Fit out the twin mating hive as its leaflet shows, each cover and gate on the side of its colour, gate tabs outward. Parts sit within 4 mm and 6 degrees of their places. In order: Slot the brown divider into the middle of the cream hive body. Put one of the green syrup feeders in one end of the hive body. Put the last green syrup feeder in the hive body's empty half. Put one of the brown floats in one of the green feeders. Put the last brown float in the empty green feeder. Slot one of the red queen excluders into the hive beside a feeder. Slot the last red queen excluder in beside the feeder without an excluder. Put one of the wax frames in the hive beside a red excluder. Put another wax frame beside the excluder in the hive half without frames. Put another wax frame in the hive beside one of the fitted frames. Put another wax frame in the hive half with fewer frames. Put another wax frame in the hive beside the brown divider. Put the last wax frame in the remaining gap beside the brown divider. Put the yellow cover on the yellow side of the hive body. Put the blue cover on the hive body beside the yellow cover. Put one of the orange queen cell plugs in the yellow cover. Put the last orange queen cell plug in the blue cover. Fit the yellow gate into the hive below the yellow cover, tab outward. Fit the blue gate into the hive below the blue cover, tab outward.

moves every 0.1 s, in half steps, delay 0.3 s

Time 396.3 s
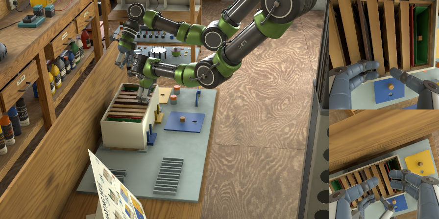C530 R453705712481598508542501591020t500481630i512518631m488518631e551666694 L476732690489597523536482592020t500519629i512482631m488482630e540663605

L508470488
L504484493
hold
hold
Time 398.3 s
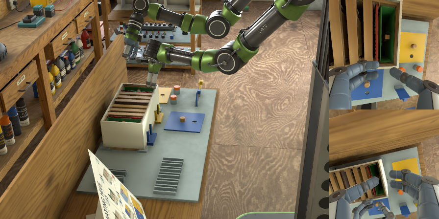C530 R457705735480598505529501596020t500481630i512518631m488518631e557666731 L484727715485597521523482596020t500519629i512482631m488482630e562665641

hold
hold
hold
hold
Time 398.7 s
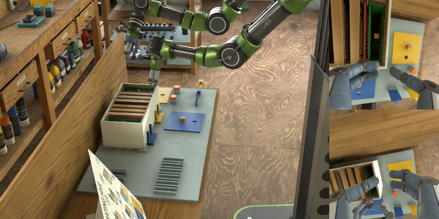C530 R458705740480598505527501596020t500481630i512518631m488518631e558666737 L485727721485597521520482596020t500519629i512482631m488482630e564666646

hold
hold
hold
hold
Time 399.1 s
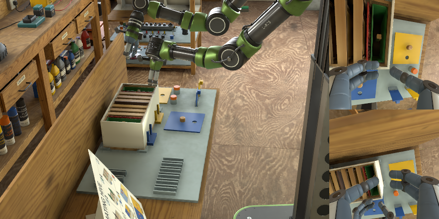C530 R458705738480598505527500596020t500481630i512518631m488518631e558666737 L485727719485597521520482596020t500519629i512482631m488482630e564665646

hold
hold
hold
hold
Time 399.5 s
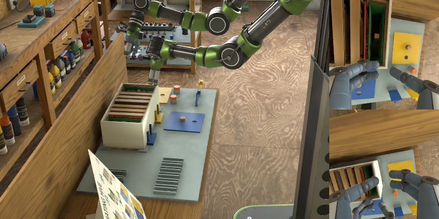C530 R458705739480598505527501596020t500481630i512518631m488518631e558666737 L485727720485597521520482596020t500519629i512482631m488482630e564665646

Rt500497502i500502502m500502502
Rt500485512i500514511m500514511
Rt500465517i500534517m500534517
Rt500453513i500543514m500543514
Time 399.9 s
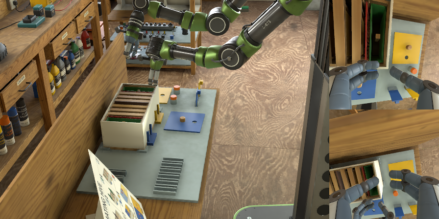C530 R458705739480598505527501596020t500481630i512518631m488518631e558666737 L485727720485597521520482596020t500519629i512482631m488482630e564665646

Rt500460504i500538505m500537505
Rt500477499i500522500
Rt500490498i500514498m500513498
Ri500507499
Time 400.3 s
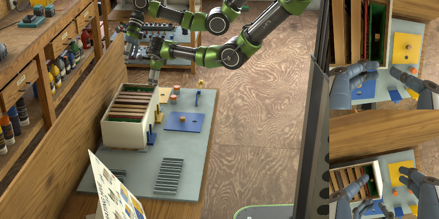C530 R458705739480598505527501596097t500441647i512555649m488555649e558666737 L485727720485597521520482596020t500519629i512482631m488482630e564665646

hold
R504500498500494500500t500509500i500491500m500491500 L506496490499502502500
R506502500500480500500t500512500i500488500m500488500 L512492473497506503500
R507504504501462498500t500512500i500489499m500490499 L522490453495514503500
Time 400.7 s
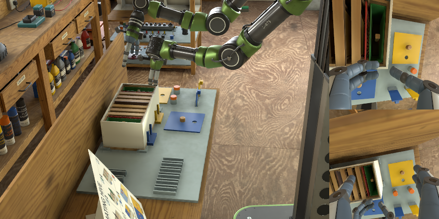C530 R458705739480598505527501596126t500425645i512574647m488573647e558666737 L485727720485597521520482596020t500519629i512482631m488482630e564665646

R512508508503446500500t500511500i500490499m500490499 L530486434492520504500
R513510509505436510500t500511500i500489500m500489500 L537482419489526507500
R516512509509436526500t500511500i500488500m500488500 L542480407488528508500
R516510509515438539500t500511500i500488500m500488500 L544478401488530508500
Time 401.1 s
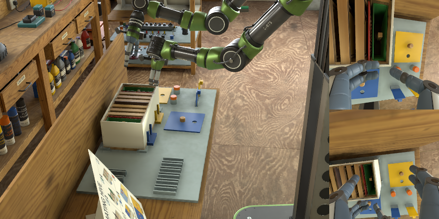C530 R458706740480598502512500599106t500438646i512561647m488561647e555664738 L487726715484597520525485595020t500519629i512482631m488482630e567669642

R519512508519438542500t500511500i500488500m500488500 L547478398487530510500
R518512507525438539500t500511500i500488500m500488500 L547478398488530511500
R516514509530438536500t500511500i500488500m500488500 L547480398488532511500
R515514507534438531500t500512500i500488500m500488500 L543480403489530509500
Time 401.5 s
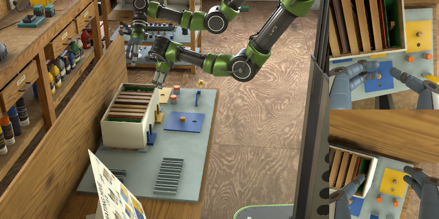C530 R460709742464593498474492596079t500451646i512547647m488547647e561668739 L494722699482597516542493590020t500519629i512482631m488482630e576676634

R515514510538436527500t500512500i500488500m500488500 L539482407489528509500
R515514510542436522500t500512500i500488500m500488500 L535484422491524508500
R515512510544438519500t500503499i500497499m500497499 L527488437494520508500
R516514509545438512500t500508498i500494499m500494499 L519492459
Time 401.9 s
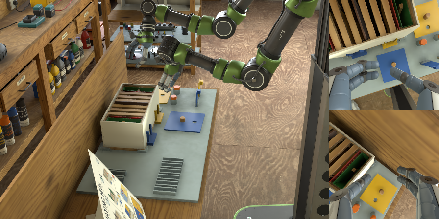C530 R462711743446584496444467576051t500465646i512533647m488533647e567672738 L502719682478597514558502581020t500519629i512482631m488482630e584681627

R513514509547438506500t500502500i500499500m500499500
R513514509548438499500t500507499i500495500m500495500 L504498493498502499500
R513514509548438496500t500501501i500499501m500499501
R515514510548438493500t500503499i500497499m500497499
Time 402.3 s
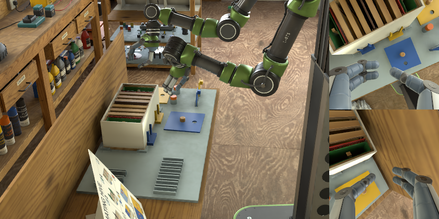C530 R465714745438579495426445539033t500474645i512525646m488525646e570674736 L507717672475596513566507574020t500519629i512482631m488482630e588682624

R513514509546438489500t500498501i500501500m500501500
R515512510544438485500i500501500 L504498498
R512510510541438480500t500498501i500501501m500501501
R512510510536438476500
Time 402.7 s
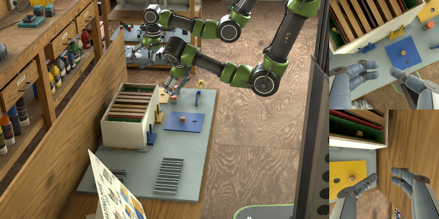C530 R467717748442581495419442491027t500478645i512522646m488522646e569674733 L506717671476596513567507574020t500519629i512482631m488482630e588682624

R509510511532436472500
R509512511527436468500
R509512511523434464500
R509510511515434460500
